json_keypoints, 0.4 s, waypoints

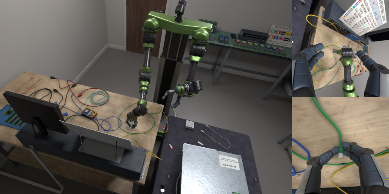R 705 -118 877, 6 1 -100, -11 99 0, 6, tips 0 -11 144, 12 11 146, -12 12 147. L 645 136 1235, 62 -47 -63, 11 -75 66, 84, tips 0 51 145, 12 -50 147, -12 -50 147. Base. Camera 1511 200 2107, -68 -19 -70, -34 94 8
{"right": {"points": [697.6, -119.1, 996.3, 706.5, -130.9, 876.6, 703.7, -105.4, 876.6], "thumb": [0.0, -11.0, 143.9], "index": [11.5, 11.4, 145.6], "middle": [-11.5, 12.2, 146.9]}, "left": {"points": [570.8, 192.6, 1310.9, 650.4, 97.7, 1268.9, 638.9, 175.1, 1200.6], "thumb": [0.0, 51.2, 145.4], "index": [11.5, -49.7, 146.7], "middle": [-11.5, -49.7, 146.7]}, "base": [0.0, 0.0, 0.000]}

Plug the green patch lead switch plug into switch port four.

{"right": {"points": [714.3, -118.0, 1019.2, 723.0, -127.1, 899.4, 720.8, -107.2, 899.4], "thumb": [0.0, 1.2, 138.8], "index": [11.5, 3.5, 142.6], "middle": [-11.5, -0.9, 141.8]}, "left": {"points": [570.8, 192.3, 1311.0, 650.5, 97.4, 1269.0, 638.9, 175.2, 1200.6], "thumb": [0.0, 51.4, 145.4], "index": [11.5, -50.1, 146.7], "middle": [-11.5, -50.1, 146.7]}}
